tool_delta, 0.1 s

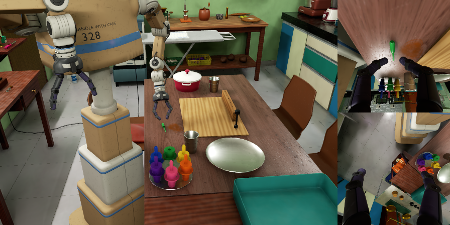R -321 419 884, 0 100 0, 74 0 68, 126, tips 0 -74 146, 0 74 147. L -49 824 1464, 10 86 -49, 98 0 21, 26, tips 0 22 146, 0 -21 147. Base. Camera 882, -1 48 88, 100 2 0

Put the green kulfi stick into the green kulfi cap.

L501500504500500500501t500500500i500499500
